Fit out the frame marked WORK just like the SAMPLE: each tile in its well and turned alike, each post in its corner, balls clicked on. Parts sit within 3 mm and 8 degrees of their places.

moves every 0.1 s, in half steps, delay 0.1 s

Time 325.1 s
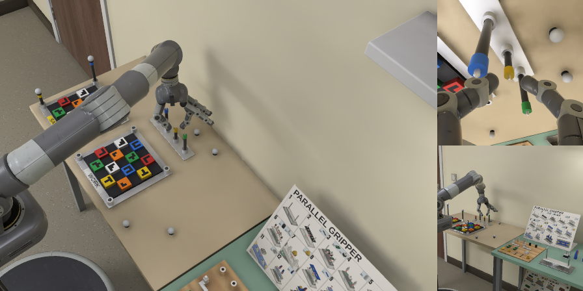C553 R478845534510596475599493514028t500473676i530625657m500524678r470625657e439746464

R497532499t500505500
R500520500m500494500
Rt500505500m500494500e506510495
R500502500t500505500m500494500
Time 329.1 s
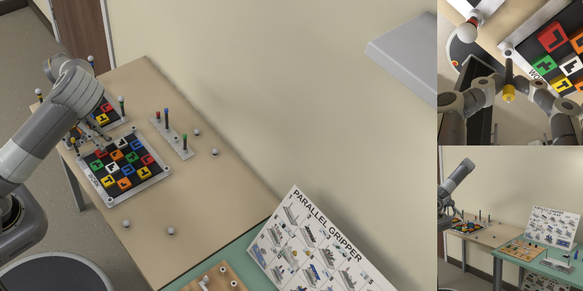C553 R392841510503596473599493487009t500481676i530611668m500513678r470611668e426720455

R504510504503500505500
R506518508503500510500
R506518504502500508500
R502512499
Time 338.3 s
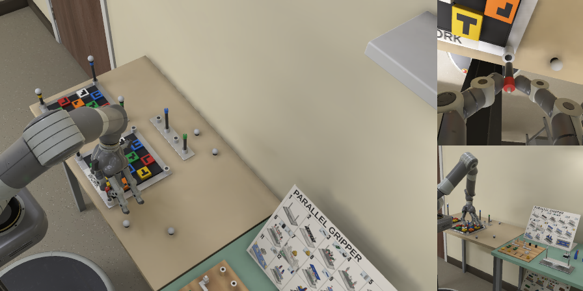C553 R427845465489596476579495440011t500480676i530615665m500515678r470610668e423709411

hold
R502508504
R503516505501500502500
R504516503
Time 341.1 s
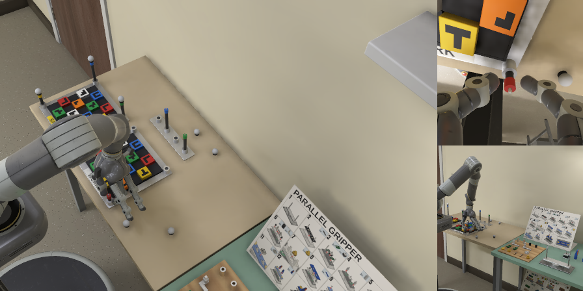C553 R427855465488596476579495439027t500473676i530619662m500524679r470623659e430716414

R500472500i500505496r500501499
R504458503500492500500i500503497
R509446509500484500500e471476492
R530438530498468501500e479482504
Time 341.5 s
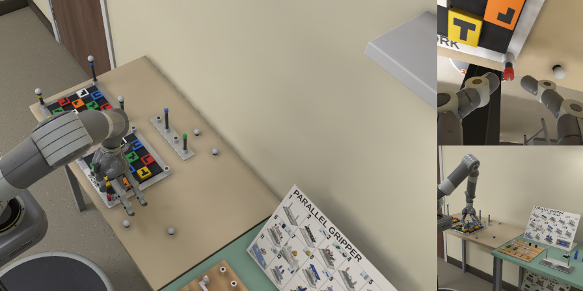C553 R427847466489596476582495443027t500473676i530623658m500524679r470624657e426712413

R551438548498452501500i500501499e491492522
R567448567498440501500e504502536
R575458574499430498500e515510544
R578470575499426498500e520516544
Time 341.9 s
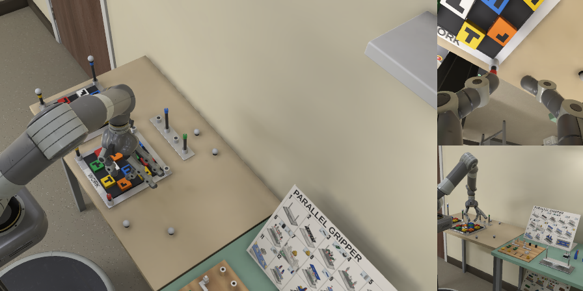C553 R439835477499596474597495478028t500473676i530624657m500524679r470624657e424710416

R578478575499424498500e521518543
R578484575501424497500e521520538
R578488575501424497500e521522532
R580492574501424497500e523526529
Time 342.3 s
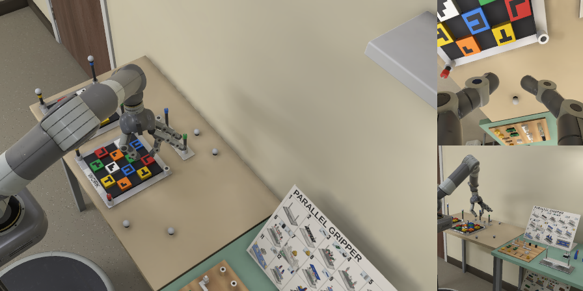C553 R457830494514596477594495534028t500473676i530624657m500524679r470624657e428714425

R582496575501426497500e524530526
R586500578503428496500e529536526
R584504579504434498500e530542525
R575510570502446499500e531544527
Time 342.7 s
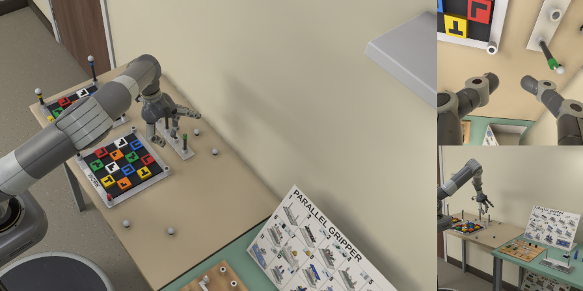C553 R475829511524596489562494579028t500473676i530624657m500524679r470624657e434721431

R564516557501458497500e528542524
R540522536503474496500
R517524516503488496500
R504516503
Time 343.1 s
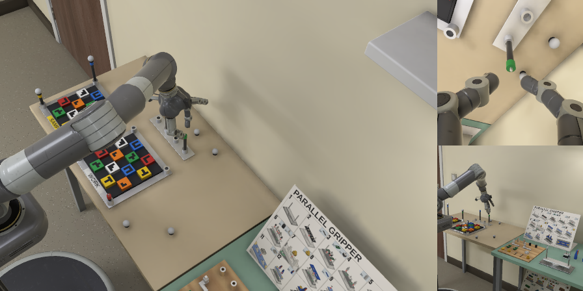C553 R486833522526596496538494592028t500473676i530624657m500524679r470624657e440730437

R500506500502500499500
hold
hold
R500518500
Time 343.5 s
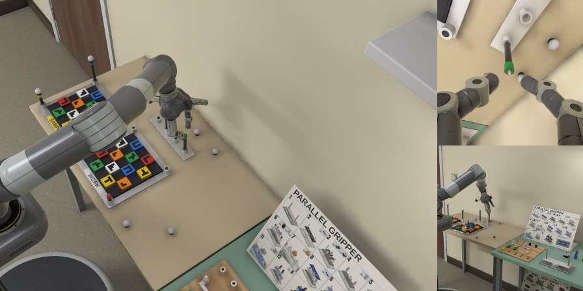C553 R486834522527596496538493592028t500473676i530624657m500524679r470624657e441731437

R501538502
R501548502
R500544500t500505500m500494500
R499532498t500506500
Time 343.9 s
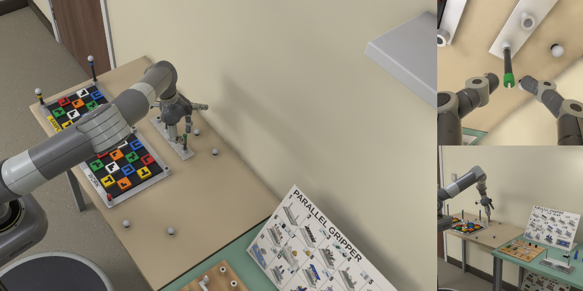C553 R487842522527596496538493592028t500473676i530624657m500524679r470624657e442734438

R500518500t500506500m500494500
R500508500t500506499m500493499
Rt500506500m500494500
Rt500506500m500494500
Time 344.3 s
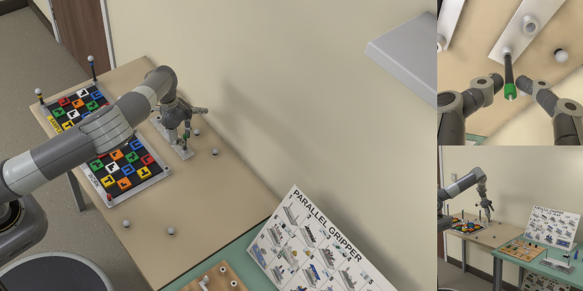C553 R487846522527596496538493592013t500480676i530624657m500516678r470624657e443736439

R500500500t500505500m500495500
Rt500502499i500498501m500495498r500499501
Ri500494505m500494497r500494505
Ri500493506r500493506
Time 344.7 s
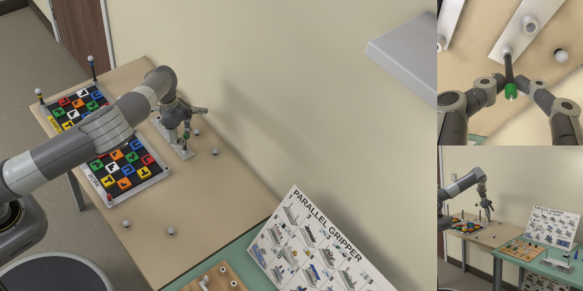C553 R487846522527596497538493592008t500483676i530623658m500514679r470624657e443736439

Rm500496498r500492506
Ri500493505r500492506
R500498500i500493505r500493505
R500488500
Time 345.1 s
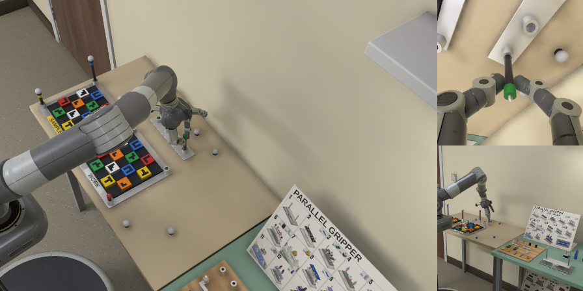C553 R487846522527596496538493592009t500482676i530615664m500514678r470614665e443736439

R500476500e496492493
R499464498e495488489
R496456496
R483456475
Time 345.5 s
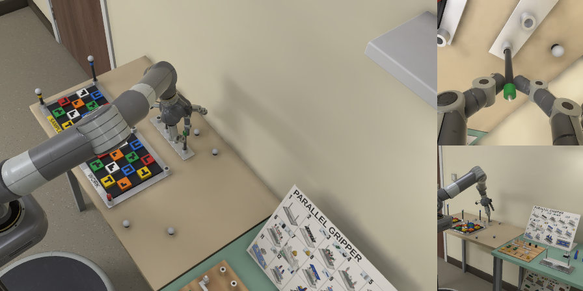C553 R486840522527596497538493592009t500482676i530611667m500514678r470611667e442734438

R469460451
R457466428e472450436
R447474417e468450427
R451488424
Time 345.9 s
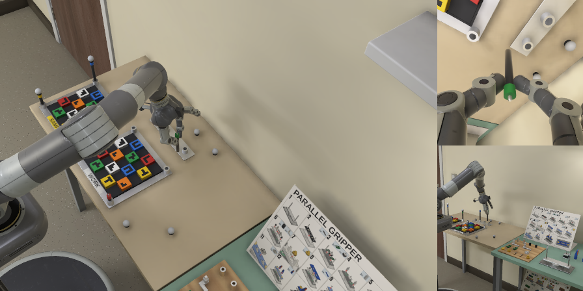C553 R479832510527596497538492592009t500482676i530611667m500514678r470611667e437724428

R461498439
R477510462
R490518485
R498520496
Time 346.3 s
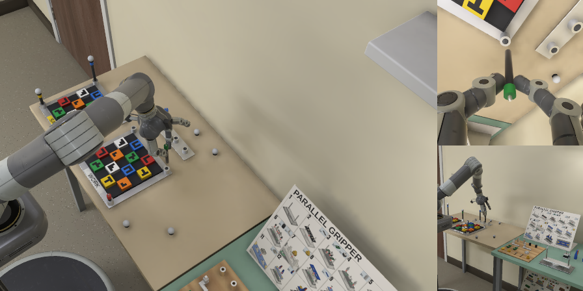C553 R472832498527596497538492592009t500482676i530611667m500514678r470611667e431717417

R500516500
R500508500
hold
hold
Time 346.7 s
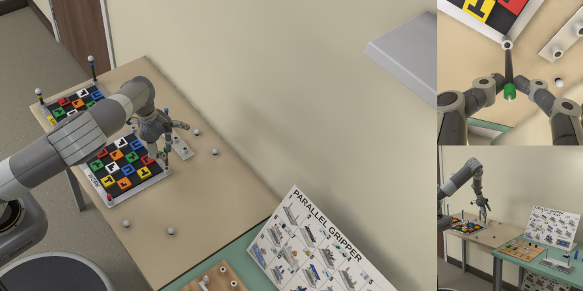C553 R471835498527596497538493592009t500482676i530611667m500514678r470611667e433718418

R495510503497500499500
R491520504
R493520504497500499500
R500512500
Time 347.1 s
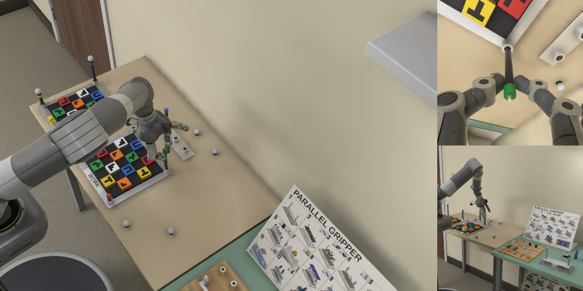C553 R471837499527596495538494592009t500482676i530611667m500514678r470611667e433719420

R502508499
R504506498
R504508498e507510496
R504508498
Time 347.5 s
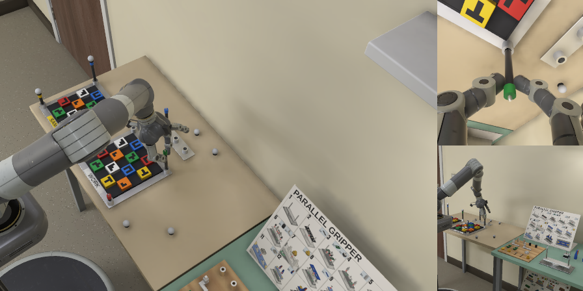C553 R471839499527596495538494592009t500482676i530611667m500514678r470611667e434720421

R502510499
R500508500
R498504501
hold
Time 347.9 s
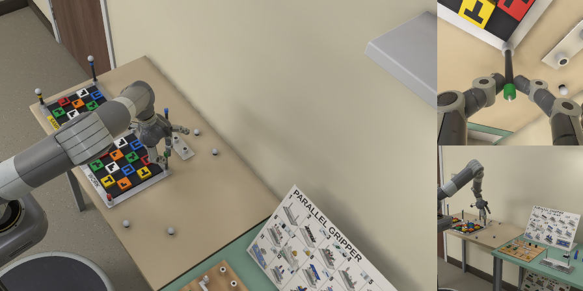C553 R471841499527596495538494592009t500482676i530611667m500514678r470611667e435722421

hold
R500510500
R498520501m500497499
R498522501t500501500m500499500
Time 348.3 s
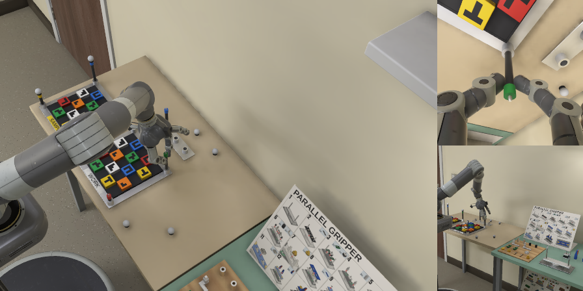C553 R471843499527596495538494592009t500482676i530611667m500514678r470611667e436722421

R500514500t500499500m500501500
R500506500t500497500m500502500
R500500500t500496500m500503500
Rt500495500m500504500
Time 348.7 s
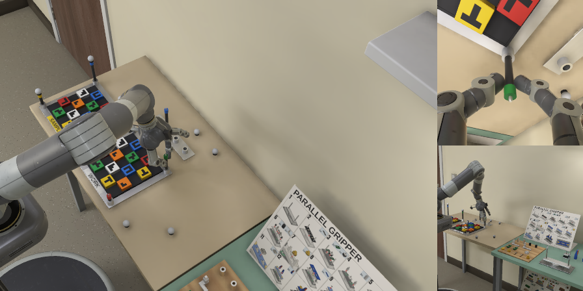C553 R471846499527596495538494592012t500480676i530611667m500515678r470611667e437724422

Rt500493500i500506495m500509500r500506495
Ri500510493r500510493
Ri500511492r500511492
Ri500507494r500507494
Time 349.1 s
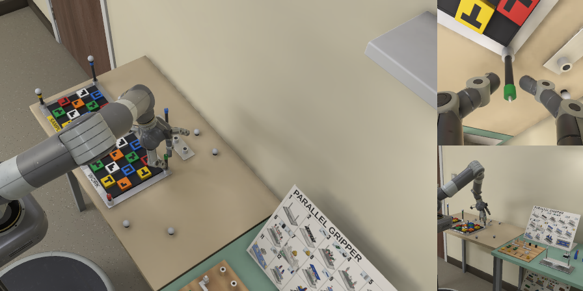C553 R471845499527596495538494592026t500474676i530619662m500523678r470619662e437724422

Ri500503497r500503497
R500498500i500502498r500502498
R500486500i500503497r500503497
R500472500
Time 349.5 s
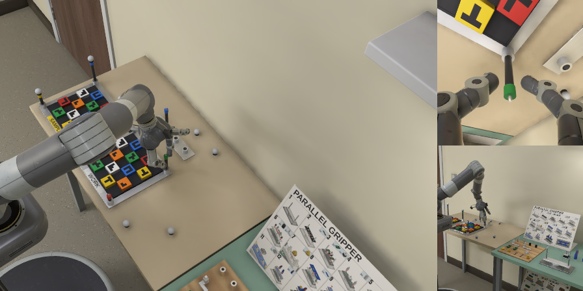C553 R471845499527596495538494592028t500473676i530620661m500525678r470620661e437723422

R497458499i500505496r500505496e487482487
R500448500
R501436506501496502500
R499430521502492504500
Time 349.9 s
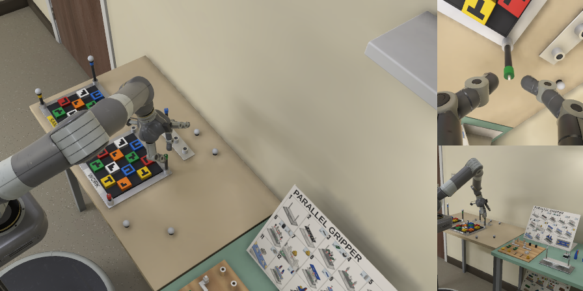C553 R471835499527596495537494593028t500473676i530622659m500525678r470622659e434719420

R499438547501490506500
R498456581502486508500e514514538
R497474606502484508500e527532558
R495488616504484509500e528540573
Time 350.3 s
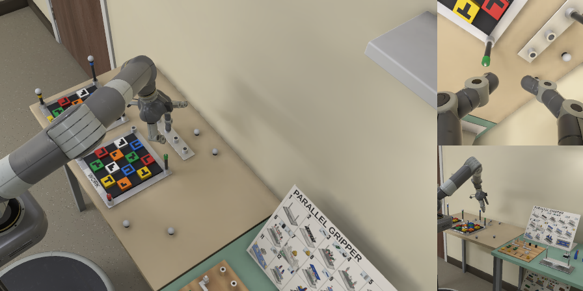C553 R470823512523597499529494596028t500473676i530623659m500525678r470623659e432717422

R495496621504482509500e525546581
R496502618504482507500e522550585
R496512600503486505500e516546577
R497520575502492504500e510540560
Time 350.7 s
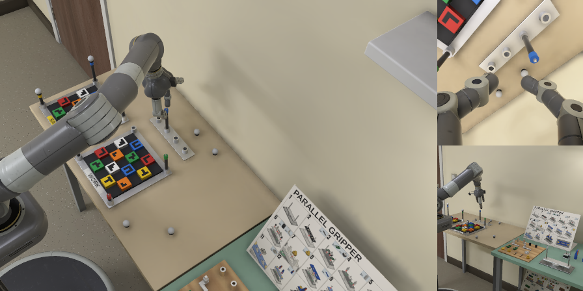C553 R469822535517599503518494598028t500473676i530623658m500525678r470623659e437727440

R500526540503496501500
R501526515
R500516500
R499506498502498499500
